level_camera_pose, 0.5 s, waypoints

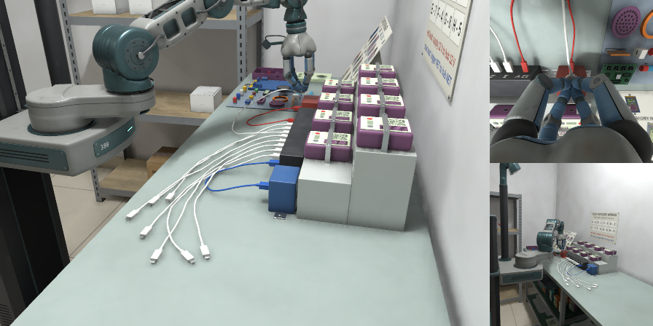R 172 360 1297, 13 99 -4, 85 -10 52, 4, tips 0 -13 158, 15 0 159, 0 9 161, -10 0 161. Base. Camera 1276, 0 44 90, 100 1 0
R543590574513599496585490552004t500500500i500500500m500500500r500500500 B500500500

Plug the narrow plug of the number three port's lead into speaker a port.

R545595574514599496585490552000t500505498i492500496m500486493r513500493
